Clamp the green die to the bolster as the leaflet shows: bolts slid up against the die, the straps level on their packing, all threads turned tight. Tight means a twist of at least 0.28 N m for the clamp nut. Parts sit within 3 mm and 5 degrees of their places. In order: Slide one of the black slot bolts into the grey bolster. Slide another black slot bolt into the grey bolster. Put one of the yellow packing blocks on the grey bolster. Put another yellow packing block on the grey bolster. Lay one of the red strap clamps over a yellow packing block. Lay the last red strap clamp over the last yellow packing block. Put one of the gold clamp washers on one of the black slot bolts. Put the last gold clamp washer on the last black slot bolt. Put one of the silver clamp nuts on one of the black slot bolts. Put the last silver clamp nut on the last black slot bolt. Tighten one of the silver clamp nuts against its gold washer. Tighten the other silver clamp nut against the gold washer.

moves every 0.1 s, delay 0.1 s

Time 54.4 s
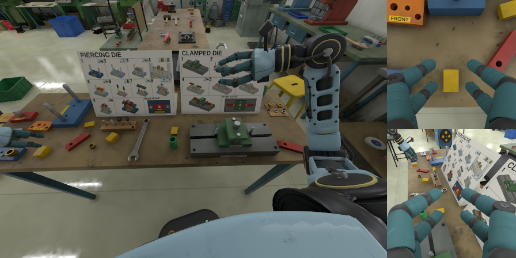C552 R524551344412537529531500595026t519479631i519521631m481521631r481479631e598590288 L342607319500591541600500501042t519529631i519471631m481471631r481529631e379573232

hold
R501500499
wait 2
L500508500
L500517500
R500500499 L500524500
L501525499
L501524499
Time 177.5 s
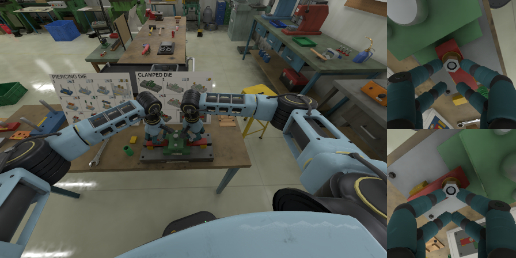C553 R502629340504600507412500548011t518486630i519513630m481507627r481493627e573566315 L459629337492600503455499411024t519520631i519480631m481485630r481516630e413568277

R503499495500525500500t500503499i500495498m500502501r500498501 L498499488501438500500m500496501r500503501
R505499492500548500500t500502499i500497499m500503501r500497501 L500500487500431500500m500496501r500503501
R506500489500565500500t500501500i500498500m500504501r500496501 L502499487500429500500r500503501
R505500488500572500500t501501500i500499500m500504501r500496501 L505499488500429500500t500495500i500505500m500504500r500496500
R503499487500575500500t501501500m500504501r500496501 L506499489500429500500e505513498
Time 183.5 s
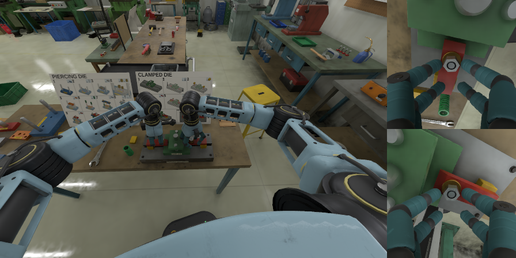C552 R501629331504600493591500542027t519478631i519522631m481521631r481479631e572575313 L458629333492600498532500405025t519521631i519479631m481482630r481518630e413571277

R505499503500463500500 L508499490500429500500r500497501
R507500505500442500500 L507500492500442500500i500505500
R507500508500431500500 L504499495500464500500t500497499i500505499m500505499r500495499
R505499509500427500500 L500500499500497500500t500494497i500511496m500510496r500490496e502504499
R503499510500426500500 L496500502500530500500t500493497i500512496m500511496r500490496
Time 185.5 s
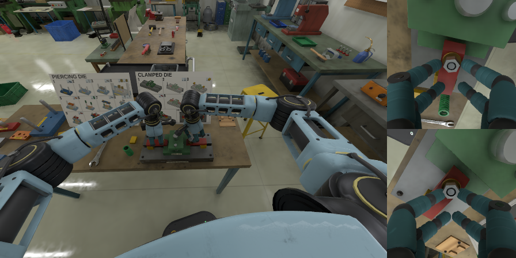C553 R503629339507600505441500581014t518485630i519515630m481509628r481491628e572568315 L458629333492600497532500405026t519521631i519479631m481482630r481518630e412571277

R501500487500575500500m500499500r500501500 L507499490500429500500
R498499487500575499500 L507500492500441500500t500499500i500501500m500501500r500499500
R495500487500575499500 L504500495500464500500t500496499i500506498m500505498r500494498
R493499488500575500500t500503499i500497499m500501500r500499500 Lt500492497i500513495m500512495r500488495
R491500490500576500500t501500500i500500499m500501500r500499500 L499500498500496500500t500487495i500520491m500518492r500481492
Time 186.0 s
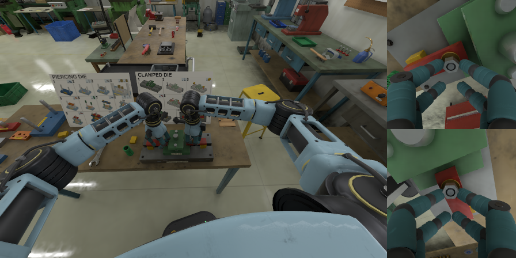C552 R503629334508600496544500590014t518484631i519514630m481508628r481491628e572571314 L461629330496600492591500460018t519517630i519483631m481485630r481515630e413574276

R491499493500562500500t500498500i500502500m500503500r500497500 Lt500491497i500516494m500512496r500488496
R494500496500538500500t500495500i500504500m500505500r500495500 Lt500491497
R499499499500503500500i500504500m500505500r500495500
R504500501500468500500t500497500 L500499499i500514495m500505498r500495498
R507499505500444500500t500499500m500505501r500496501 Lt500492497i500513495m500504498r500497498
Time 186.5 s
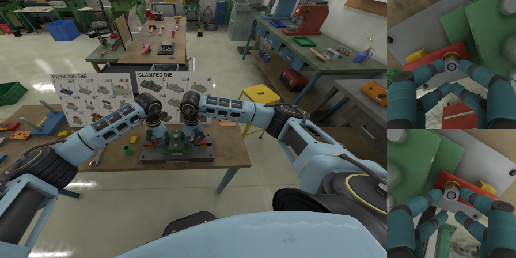C552 R501629331504600493587500550023t518479631i519519631m481513629r481486629e572574313 L461629330497600492592500461014t519515630i519485630m481494627r481506628e414574276

R507499507501431500500i500502500m500506502r500495502 L500499499500501500500t500493498i500512496m500503499r500498499
R506499510501427500500t501500500m500506502r500494502 L498499500500513500500t500494498i500511496m500502499
R503499510500425500500 L495499502500535500500r500498499
R501499511500425500500m500503501r500497501 L493499504500555500500i500510496m500501499r500499499
R498499511500425500500 L493499507500566499500m500501500r500499500e498493501
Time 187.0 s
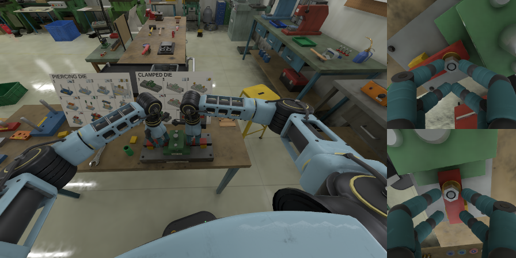C552 R504629335508600500504500600026t519479631i519521631m481520630r481480630e573570314 L460629331495600493581500441015t519515630i519485631m481493628r481507628e414574276

R497500509500438500500 L494499506500557499500t500495499i500510497r500499500
R497499505500462500500r500499500 L497500504500536500500m500501500
Rm500501500
R500499499 Li500508497m500499500r500501500
Lt500496499i500506498m500498501r500502501
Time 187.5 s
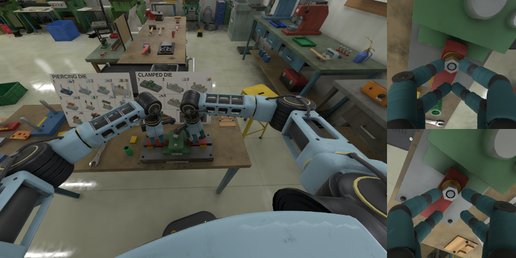C552 R503629339507600505442500581026t519479631i519521631m481521631r481479631e572568315 L459629333492600497533500406015t519516631i519485631m481493628r481507628e413571277

Lt500497499i500505498m500497501r500503501
R499499499500496500500 L499499499500504500500t500498499i500504498m500496501r500504501
R496499501501475500500 L499499502500524500500i500504499
R494499503501456500500t500504500i500496500m500495500r500504500 L499499506500546500500
R495499503501459500500 L500499509500563499500t500495499i500509497m500503499r500496499
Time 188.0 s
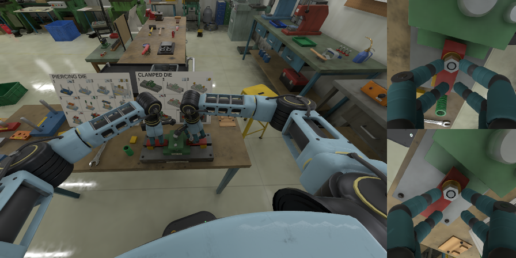C552 R502629339506600506431500572026t519479631i519521631m481522631r481479631e572567315 L458629334492600498519500402016t519516630i519484631m481489629r481511629e413571277

Rt500504500r500504500 L501500509500565499500m500505498r500495498
Rt500501500i500499500m500499500r500501500 L502499506500547500500t500499500i500503499m500501500r500499500
Rt500504499i500494498m500493498r500507498 L501499502501521500500t500502500i500498500m500497501r500504501
R500500499500500500500t500509497i500486495m500486495r500514495 L500499496501485500500t500504500i500496500m500494501r500507501
R500500499500503500500t500512495i500481492m500482492r500518492 L498500492500456500500t500504500i500496500m500494501r500507501
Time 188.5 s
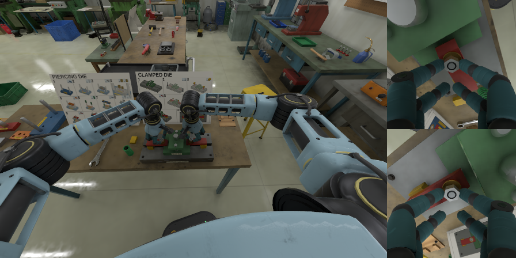C552 R501629340504600508413500549017t519483631i519517630m481514630r481485630e572566316 L459629337493600504454500411018t519517631i519483631m481490629r481510629e413568278

R502499496500523500500i500483493r500513494 L498500489500438500500m500494501r500506501
R505499493500547500500t500511496i500484494m500492497r500507497 L500500488500431500500i500498500m500494501r500506501e503512498
R507499490500566500500t500510497i500485495m500495498r500505498 L502499488500429500500t500501500i500498500m500494501r500505501
R506500489500573500500t500509497i500486495 L505499488500429500500t500496500i500505500m500501501r500499501
R504499488500575500500m500496499r500504499 L507499489500429500500i500505500
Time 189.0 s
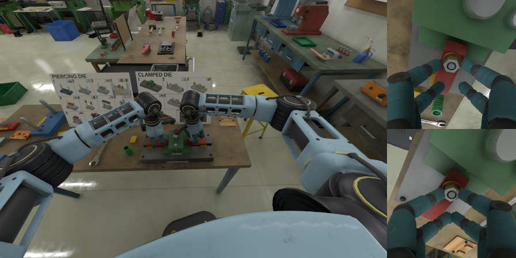C552 R503629338507600504450500587014t519485630i519516630m481506627r481493627e573567315 L459629333493600497542500409025t519521631i519479631m481481630r481519630e413571277

R501500487500575500500t500507498i500488496m500498500r500502500 L508500491500433500500t500496500
R499499487500575500500t500506498i500490497m500499500r500501500e498514496 L506500494500452500500t500498499i500504499m500503499r500496499
R496500488499575500500t500504499i500493498m500500499r500501500 L503500496500474500500t500493497i500512495m500510496r500489496
R494500489500575500500t500502499i500498499m500500499r500500499 Lt500489496i500519492m500517493r500483493
R493500490500570500500t500499500i500501500m500501500r500499500 Lt500489496r500485493
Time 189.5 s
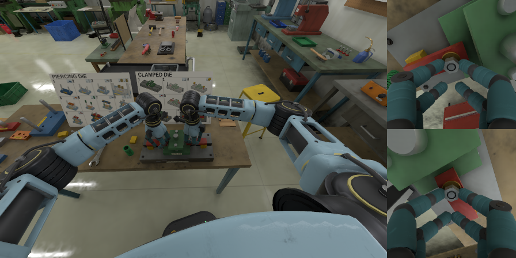C552 R503629333507600496555500584015t519485631i519516631m481507628r481493628e572572314 L461629330497600493592500461016t519516630i519484630m481489629r481511629e414574276

R494500493500549500500t500497500i500503500m500502500r500497500 Lt500488496i500518493m500510496
R497499497500522500500t500495500i500504500m500504500r500495500 Lt500490496i500516493m500506497r500494497
R502499500500484500500r500496500 Lt500491497i500515494m500505498r500495498
R505499504500455500500t500499500 Lt500492498i500514495m500503499r500497499
R507500507500435500500t500499500m500507502r500494502 L500499499500501500500t500493498i500512495m500502499r500498499
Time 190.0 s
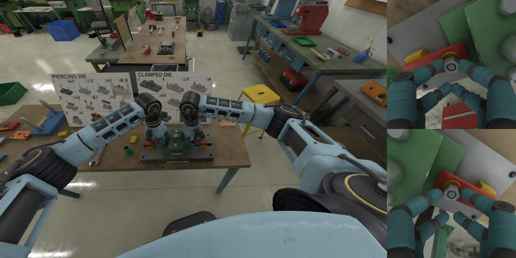C552 R501629332505600493583500555024t519480631i519520631m481511628r481488628e572575313 L461629330497600492592500461015t519515630i519485630m481494627r481506627e413575276

R506500509500428500500m500508502r500493502 L499499499500505500500i500511496m500501500r500498500
R505499510500426500500i500501500m500508502r500492502 L497499501500524500500t500494498i500510497m500500501r500499500
R502499510501425500500m500506502r500494502 L494500503500545500500t500495499i500508498m500499501r500501501
R499499511501425500500 L493500506500562500500t500496499m500498501r500502501
R497499510500425500500t500504500i500496500m500498501r500502501 L493500508500569500500t499497499i500506498m500498500r500503501
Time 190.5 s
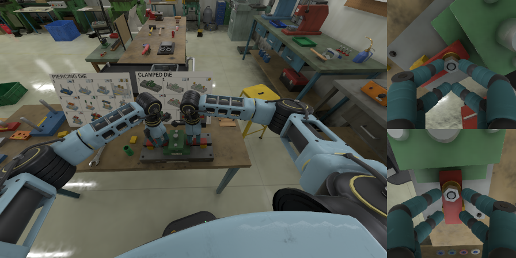C552 R503629336508600501493500600026t519479631i519521631m481519630r481480630e572571314 L460629331495600494575500434015t519515631i519484631m481492629r481507628e413573276

R495499509500425500500r500504500 L495499509500571500500t499498499i500505498m500496501r500504501e500493502
R493499508500429500500i500496500m500496500 L497499510500571500500t500499500i500503499m500497501r500503501
R494499505500450500500t500501500m500498500 L499499510500571500500t500499500i500501500m500501500r500499500
R496499502500473500500t500505498i500492497m500492497r500508497 L501499510500567500500t501501500i500499500m500501499r500499499
Rt500510496i500485494m500486494r500515494 L501499507500547500500t500502500i500497500m500499500r500501500
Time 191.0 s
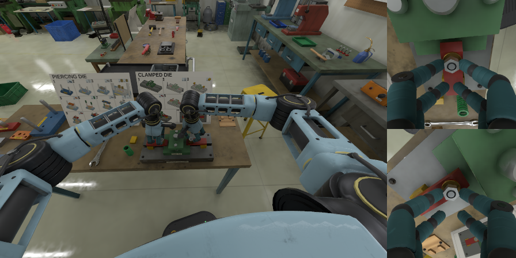C552 R501629340504600507414500552019t519482631i519518631m481516631r481483631e572567315 L458629336492600501482500402017t519516631i519484631m481490629r481510629e413570277

Rt500511496i500482493m500484493r500517493 L501500502500521500500t500505500i500495500m500496500r500504500
R500499499500501500500t500511496i500482493m500487495 L499500496501485500500t500505500i500494500m500491502r500509502
R501499498500506500500t500511496 L498500492501457500500t500504500i500497500m500491502r500509502
R503499496500525500500 L499499489500438500500t500501500r500507502
R506499493500548500500m500493497r500507497 L500499487500431500500m500495501r500505501
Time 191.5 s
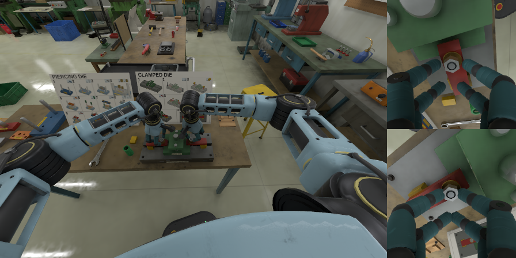C552 R501630340504600507414500551014t519485630i519515630m481506627r481494627e572567315 L458630336492600502481500402028t519522631i519478631m481482630r481518630e412569277

R507499491500565500500i500484493 L503499487500429500500
R506499489500572500500t500510497i500485494m500494498r500506498 L505499488500429500500t500495500i500505500m500504500r500496500e503513497
R504499487500574500500t500509497m500495498r500505498 L507500490500429500500
R501500486500575500500i500486495 L508500491500433500500t500495500i500505500
R499500487500575499500t500508497i500487495m500497498r500504498 L505500494500452500500t500498499i500504499m500503499r500496499
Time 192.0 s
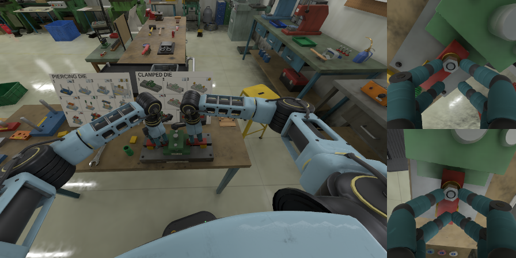C552 R503629336508600501491500600014t519484630i519515630m481506628r481494627e573569315 L460629331495600494575500434020t519518631i519482631m481483631r481517631e413573276

R496499488500575499500t500506498i500491497m500498499r500502499 L503499496500474500500t500494498i500510497m500509497r500490497
R494499489500575499500t500502500i500497499m500499500r500501500 Lt500491497i500515495m500514495r500486495
R492499490500571500500t500499500i500501500m500501500r500499500 Lt500490496i500516493m500514494r500486494
R494500493500550500500t500497500i500503500m500503500r500497500 Li500514494m500508496r500492496
R497500496500522500500t500496500i500504500m500504500r500496500 Lt500494498i500510496m500502499r500498499
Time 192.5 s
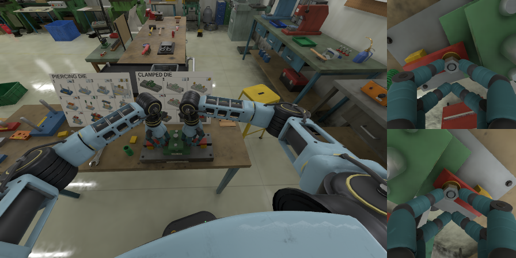C552 R501629332505600493584500555018t518483631i519517631m481507628r481492628e572574313 L461629330497600492592500461014t519515630i519485631m481494627r481506628e414575276

R502500501500484500500t500497500 L500499499t500495498i500508497m500500501r500501500
R506499504500454500500t500499500 Lt500496499m500499501
R507499507500435500500m500505501r500495501 L500499499500501500500i500507498r500501501
R506499508500427500500m500508502r500493502 L499499499500505500500
R504499510500426500500t500499500i500501500m500508502r500492502 L497499501500524500500t500496499i500506498m500499500r500501500
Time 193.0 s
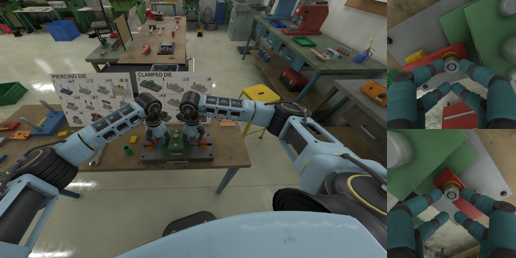C552 R503629333507600495556500583024t518480631i519520631m481512628r481487628e572573314 L461629330497600492592500461015t519516630i519484631m481492628r481508628e414575276

R502499511500425501500m500507502r500493502 L494500503500545500500m500498500r500501500
R500499511500425501500 L492500506500562500500t500497499i500505498r500502500
R497500510500425500500t500504500i500496500m500498501r500502501 L493499507500569500500t499498499m500498501r500502501
R494499509501425500500r500503501 L495499509500571500500
R493499508501429500500 L497499510500571500500t500498499i500504498m500500501r500500501
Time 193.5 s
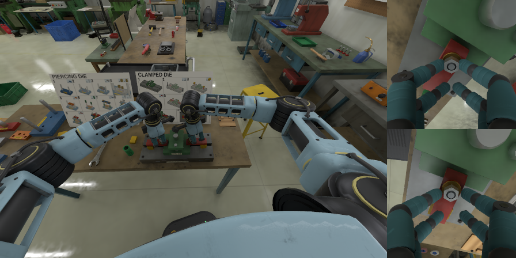C552 R503630338507600504451500587022t518481631i519519631m481519631r481481631e573568315 L459629333492600496543500410016t519516630i519484631m481490629r481510629e413571277

R494499505501450500500t500499500i500499500m500499500r500501500 L499499510500571500500t500499500i500501500m500501500r500499500e500493502
R497500502500474500500t500504498i500492497m500493497r500507497 L501499510500567499500t501501500i500499500m500500499r500500499e500496501
Rt500509496i500485494m500486494r500514494 L502499506500547499500t500503500i500497500m500497499r500503499
Rt500510496i500485494m500486494r500514494 L501500502500521500500t500504500i500495500m500495500r500505500
Rt500507498i500490496m500493497r500506497 L499500496501485500500
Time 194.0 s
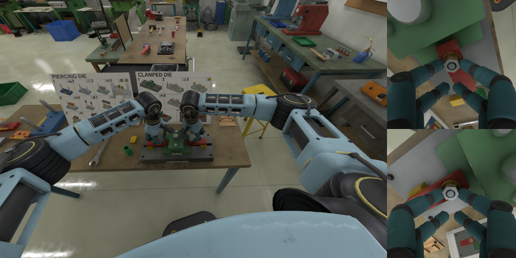C552 R501630340504600507413500549015t518484630i519515630m481509628r481491628e572566316 L459629337493600503455500411021t519519631i519482631m481489628r481511628e413568277

R501498498500505500500t500508498i500489496m500497499r500503499 L498500492501457500500i500498500m500496501r500505501
R503498496500525500500 L499499489500438500500i500499500m500495501r500506501
R506499493500547500500t500503500i500495499m500502502r500498502 L500499487500431500500t500501500m500494501r500506501
R506499490500565500500t500503499i500494498m500501501r500499501 L503499487500429500500m500495501r500505501
R505500487500572500500t500505498i500493498m500499500r500501500 L504499488500429500500t500496500i500504500m500502501r500498501
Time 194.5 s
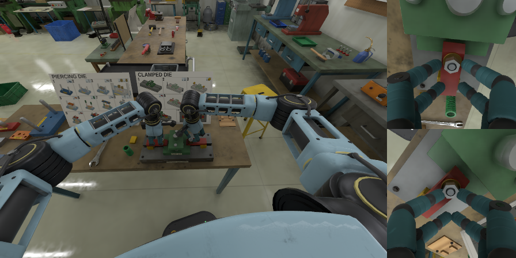C553 R502629339506600506433500574013t518484630i519514630m481507628r481492628e572567315 L458629334492600498522500402026t519521631i519479631m481482630r481518630e413570277

R502500486500575500500t500506498i500492497m500497499r500503499e498515496 L506500489500429500500m500502501r500498501
R499500486500575500500t501509497i500490496m500495498r500505498e498514496 L507500491500433500500i500504500m500503501r500497501e505513497
R496499487500576500500i500490496m500495498r500505498 L505500494500452500500t500499500m500501500r500499500
R494499488500572500500i500489496m500495498r500505498 L502500496500474500500t500496499i500508498m500507498r500493498
R495499492500551500500i500490497m500496499 Lt500492497i500515495m500513495r500487495
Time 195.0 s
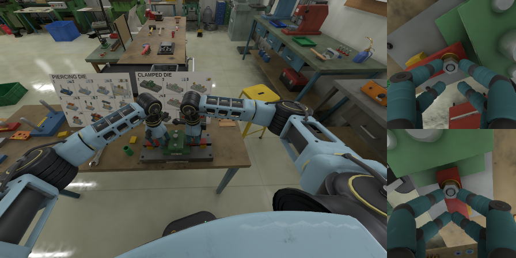C552 R503630334508600498534500594012t518485630i519514630m481506627r481493628e572572314 L461630331496600492591500457019t519517631i519482631m481484631r481517631e413575276

R496499496500528500500t500507498i500491497m500497499r500503499 Lt500489496i500519492m500517493r500483493
Rm500498499r500502499 Li500516492m500512494r500488494
Rt500505499i500492498m500499500r500501500 Lt500489496i500516493m500507497r500493497
Ri500494498m500501500r500499500 Lt500491497i500514495m500505498r500495498
R498500500500500500500t501504499i500496499m500502501r500498501 Lt500492498i500513496m500504499r500496499
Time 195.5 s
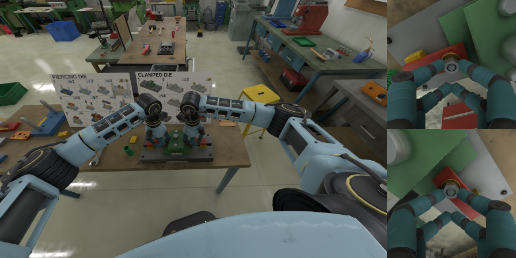C552 R503630332506600495564500577013t518485631i519514630m481507628r481492628e572574314 L461630330497600492592500461014t519515630i519485630m481494627r481506627e414575276

Rt501503499i500497499m500503501r500497501 Li500512496m500503499r500497499
Rt501502500i500498500m500504502r500496502 Lt500494498i500512496m500502500r500498500
Rt500501500i499499500m500504502r500496502 Lt499495498i500509496m500499500r500500501
Rm500504501r500496501 Lt499497499i500507498m500498501r500502501
Ri499499500 Lt500498499i500505498m500496501r500504501
Rt501501500i499500500m500503501r500497501 L499500499t500498500i500504499m500496502r500504501
Rt501500500 Lt500498500r500504501
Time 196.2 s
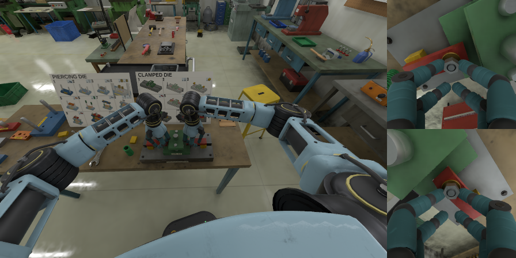C552 R502630333506600495564500577016t518484631i519516631m481513630r481487630e572574314 L461630331497600492592500461016t519516630i519484631m481491629r481509629e414575276

Ri499499499m500501500r500499500 Lt500497499i500506498m500499500r500501500
Ri499499499 L499500499
Li500505499
Rt500504499i499495499m500497499r500503499 Li500505498r500499500
R498499498500513500500t500506498i499492498m500494498r500506498 L498499500500513500500t500495498i500508497m500503499r500496499
R494498496500536500500t500507497i499491497m500493497r500507497 L494499501500535500500i500509497m500504499
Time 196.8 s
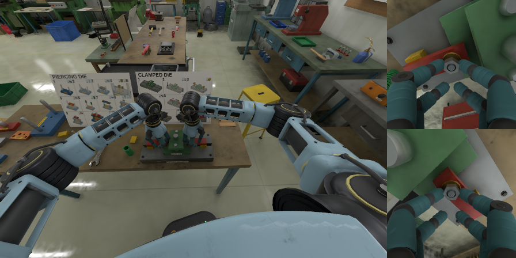C552 R502630333506600495564500577017t519483631i519517631m481514630r481486630e572574313 L461630330497600492592500461016t519516630i519484631m481490629r481511629e414575276

R493498496500545500500t500506498i500492498m500496499r500504499 L492499503500555500500t500494498i500509497r500496499
R494498497500534500500t500504498i500494498m500499500r500501500 L492499506500567500500r500498499
Rt500503499i500495498m500502501r500498501 L494499508500570500500t500495499
Rt500502499i499496498m500503501r500497501 L495499510500571500500t500496499i500507498m500499500r500501500
Rm500504501r500496501 L498499510500571500500t500498499i500504499
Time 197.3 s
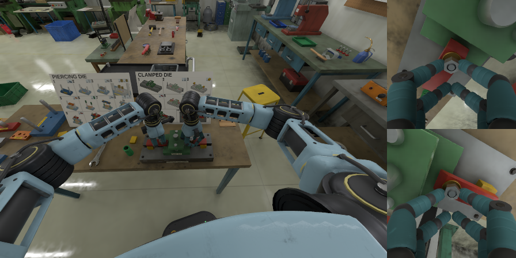C552 R501630331504600492590500543016t518484631i519517631m481508629r481491629e572575313 L459630333492600496543500410015t519515630i519484631m481493628r481507628e413571276

Rm500502501r500498501 L500499510500571500500t500500499i500500499m500501500r500499500
Rt500504499i499492498m500499500r500501500 L501499508500559500500t500502500i500498500m500498500r500502500
Rt500506498i499489496m500495498r500505498 L501499505500536500500t500504500i500496500m500496500r500504500
Ri499488496m500494498r500506498 L500500499500503500500t500504500i500496500m500495500r500505500e502504500
Ri499490497m500497499r500503499 L499499494500469500500
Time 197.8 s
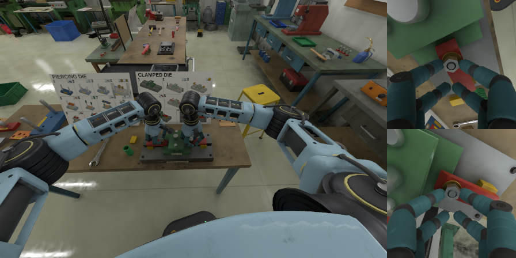C552 R501630331504600492591500542016t518484631i519517631m481510629r481490629e572575313 L458630337492600504455500411020t519518630i519482631m481491628r481509628e412568277

Rt501504499i499492497m500501500r500499500 L498500490500445500500m500493501r500507501
Rt501503499i499493498m500502501r500498501 L499500488500433500500t500501501m500492502r500508502
Rt500502499i500496499m500501500r500499500 L501500487500430500500m500493502r500507502
Rt499500500i500499500m500499500r500501500 L504499488500429500500m500495502r500505502
R501499500500486500500t499498500i500502500m500501500r500499500 L506500489500429500500t500495500i500504500m500502501r500498501
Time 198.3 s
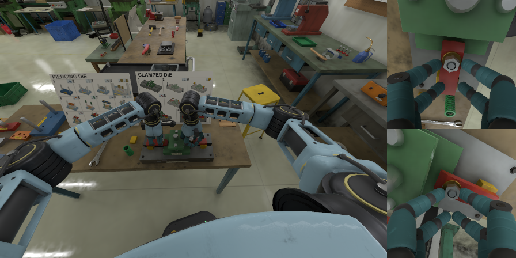C552 R501629331504600492591500542017t519484631i519517631m481508629r481491629e572575313 L458629334492600498522500402026t519521631i519479631m481482630r481518630e412571277

R504499503501463500500t500496500i500504500m500504500r500496500 L508499491500429500500e504513497
R506499505501442500500t500495500i500504499m500505500r500495500 L507500492500442500500t500495500i500504500m500504500r500496500
R507500507501431500500t500497500 L504499495500465500500t500498499
R506499509500427500500i500501500m500507501r500493501 L500500498500497501500t500494498i500509497m500509497r500491497
R504500510500425500500m500508502r500493502 L495500502500530501500t500490496i500516494m500515494r500485494
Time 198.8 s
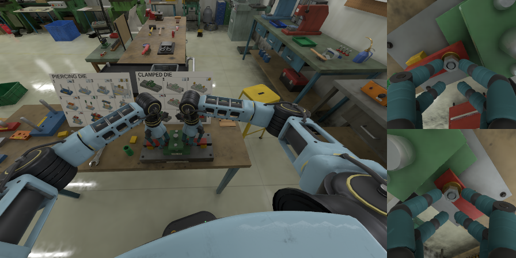C552 R502629333507600496556500583026t518479631i519521631m481512629r481488629e572573314 L461629330497600492590499457018t519516631i519482631m481484631r481516631e413575276

R501499511500425500500t501500500m500507502r500493502 L493499505501554500500t500489496i500517493m500515493r500485493
R498499511500425500500 L492499507500567500500i500515494m500509496r500491496
R495499510500426500500t500504500i500495500m500497501r500503501 L494499509500571500500t499492497i500513495m500503499r500497499
R493499509501425500500r500503501 L496499510500571500500t499494498i500511496m500501500r500499500
R493500506501438500500t500504500i500495500r500504500 L499499511500571500500t500497499i500505498m500501500r500499500
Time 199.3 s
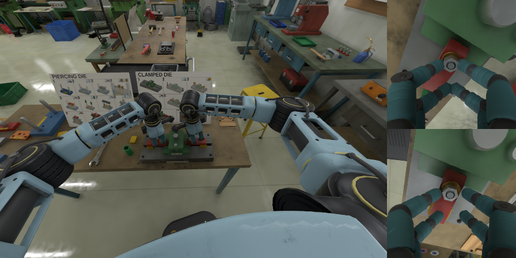C552 R503629338507600504451500587025t519480631i519521631m481519631r481481631e572568315 L459630333492600496543500410014t519514630i519484630m481494627r481506627e413571277

R496499503501462500500i500496499m500497499r500503499 L501499511500571500500t501500500i500501500m500501500r500499500
R498499501500484500500t500506498i500490497m500491497r500509497 L501499509500558500500t501502500i500498500m500498500r500502500
Rt500511495i500484493m500485493r500515493 L501499505500536500500t500504500i500496500m500496500r500504500
R500500500t500512495i500482492m500484493r500516493 L500500499500503500500i500496500e501504499
R500499499500501500500t500510497i500485494m500492497r500508497 L498499494500470500500t500502500m500497500r500503500
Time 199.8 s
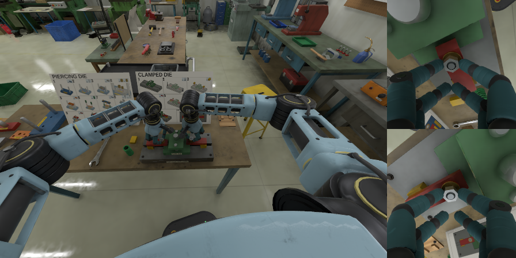C552 R501629340504600507412500548016t519483630i519516631m481509628r481491628e572567316 L459629337492600504455500411019t519517631i519482631m481492628r481509628e413567278

R502499497500514500500t500506499i500492497m500501501r500499501 L498500490500445500500t500501500i500499500m500496500r500504500
R505499495500537500500t500504499i500494498m500503501r500497501 L499500488501433500500t500502500m500493502r500507502
R507499492500558500500i500495498m500503501r500497501 L502500487500430500500i500499500m500492502r500508502
R507500489500570500500r500499501 L504499487500429500500m500493502r500507502
R505499487500573500500t500505499i500493498m500499500 L506499489500429500500t499496500i500504500m500500502r500500502
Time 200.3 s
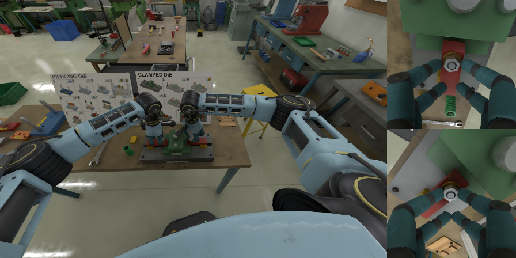C552 R502629339506600506433500575015t519484631i519515630m481508628r481491628e572568315 L458630334492600498522500402025t519520631i519479631m481484629r481516629e413571277

R503500486500574500500t500506499i500491498m500498500r500502500 L508499490500429500500m500501502r500499502
R500499486499574500500t500506498i500490497m500497499r500503499 L507500492500441500500m500502501r500498501e504512497
R497500487499575500500t500506498r500503499 L504500495500463500500t500499500m500501500r500499500
R495500488499575499500t500503499i500495499m500499500r500501500 Lt500495498i500508497m500508497r500492497
R492500489500575499500t500499500i500501500m500501500r500499500 Lt500491497i500516494m500515494r500485494
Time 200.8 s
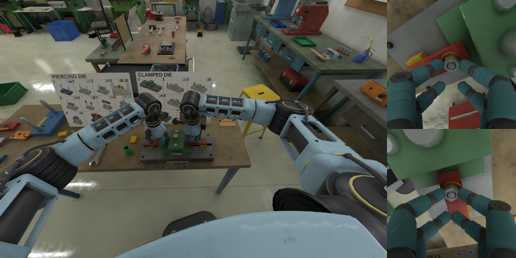C552 R503629334507600497535500594014t519485631i519515631m481507628r481492628e572572314 L461630330497600492591500458019t518517631i519482631m481483631r481517631e414575276

R493499491500561499500t500497500i500502500m500503500r500497500e497513496 Lt500488495i500519492m500518492r500482492
R495500494500537500500t500496500i500504499m500505500r500494500 L500499499t500489496i500517493m500512494r500488494
R500499498500503500500t500495500i500505499m500509501r500491501 Lt500489496i500517493m500508497r500492497
R504500502500468500500i500505500m500510502r500491502 Lt500490497i500516494m500507498r500493498
R507499505501443500500i500502500m500508502r500492502 Lm500506498r500494498
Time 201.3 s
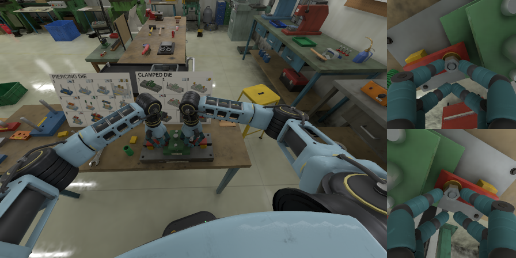C552 R501630331504600492589500546023t518480631i519520631m481512628r481487629e572576313 L461630330497600492592500461014t518515630i519485630m481494627r481506627e414575275

R507499508501430500500m500506502 L500499498500501500500t500491497i500515495m500505498r500495498
R505499510500426500500 L498499500500513500500t500493498i500513496m500503499r500497499
R503499511500426500500r500498501 L495499502500535500500t500494499i500510497m500501500r500499500
R501499511500426500500 L493499505500555500500t500496499i500508497m500499500r500501500
R498499510500425500500m500501500 L492500507501566500500t500497499i500506498m500497501r500503501
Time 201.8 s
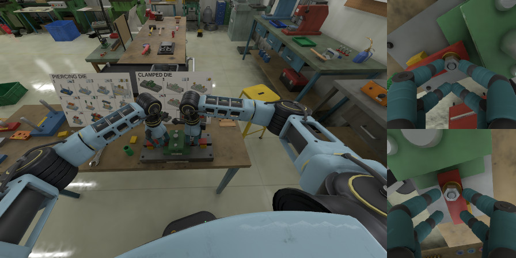C552 R503630335508600499515500599027t518478631i519522631m481520631r481480631e572571314 L461630331496600493586500448015t518515631i519484631m481494628r481507628e414574276

R496499510500425500500t500504500i500496500m500496500r500505500 L494500508500570500500t500498499i500504498m500496501r500504501
R493500509500425500500 L496499509500571500500i500503499m500495502r500505502
R493499507500439500500t500504500i500496500m500496500r500505500 L498499510500571500500t500499500i500501500m500499501r500501501
R496499503500462500500t500501500i500498500m500499500r500501500 L501499510500571500500t500499500i500501500m500502499r500498499
Rt500503499i500495499m500495499r500505498 L502499508500559500500t500502500i500498500m500501499r500499499
